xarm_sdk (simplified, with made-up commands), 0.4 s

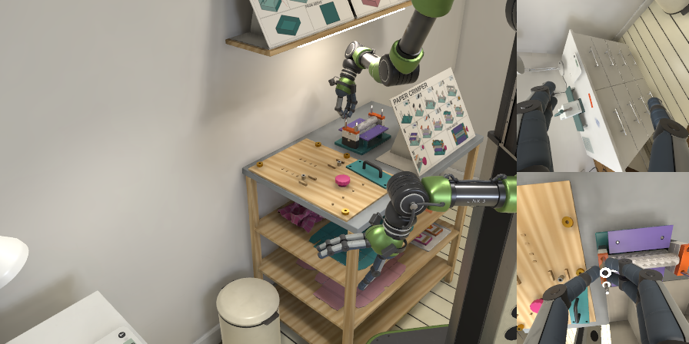R 181 -710 150, -3 -2 -100, -80 -60 4, 6, tips 0 -11 145, 12 12 146, -12 11 147. L 416 191 198, 76 -7 -65, -64 6 -76, 126, tips 0 75 145, 12 -74 147, -12 -74 147. Base. Camera 657 1027 996, -6 -85 -52, -99 10 -6
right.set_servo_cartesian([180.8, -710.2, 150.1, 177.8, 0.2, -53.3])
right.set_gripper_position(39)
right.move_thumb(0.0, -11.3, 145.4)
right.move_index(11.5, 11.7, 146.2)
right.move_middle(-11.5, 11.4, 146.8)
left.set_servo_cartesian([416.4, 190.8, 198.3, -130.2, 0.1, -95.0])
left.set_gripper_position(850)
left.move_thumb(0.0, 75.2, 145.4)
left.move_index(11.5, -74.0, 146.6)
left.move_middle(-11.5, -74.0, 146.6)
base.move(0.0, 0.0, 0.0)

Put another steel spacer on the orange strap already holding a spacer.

right.set_servo_cartesian([180.7, -710.1, 142.6, 177.8, 0.2, -53.3])
right.set_gripper_position(0)
right.move_thumb(0.0, -7.7, 144.2)
right.move_index(11.5, 9.5, 145.7)
right.move_middle(-11.5, 7.7, 145.6)
left.set_servo_cartesian([416.4, 190.6, 198.3, -130.2, 0.0, -95.0])
left.move_index(11.5, -74.1, 146.5)
left.move_middle(-11.5, -74.1, 146.5)
